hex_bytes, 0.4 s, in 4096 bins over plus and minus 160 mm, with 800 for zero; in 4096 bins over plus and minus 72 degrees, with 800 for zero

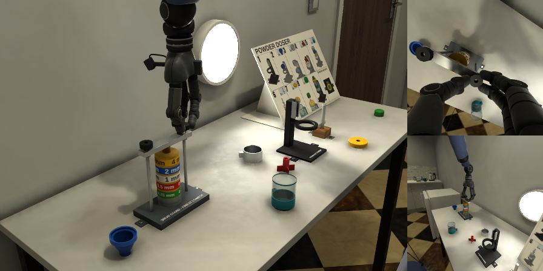R -59 397 963, 0 100 0, 29 0 96, 16, tips 0 -21 176, 15 18 177, -15 17 177. Base. Camera 604, -1 41 91, 100 2 0

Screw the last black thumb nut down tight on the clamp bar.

8117F67FC7FF7FBCD2FE98007EF80880080D80580081D80D800800800
